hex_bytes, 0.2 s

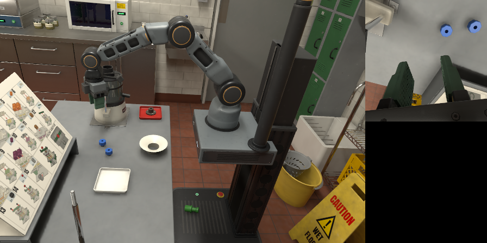R -300 552 947, 1 100 -1, 61 -1 -79, 39. Base. Camera 1555, 5 54 84, 100 -9 0

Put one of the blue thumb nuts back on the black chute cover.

7A591BA1080280877F949800800800
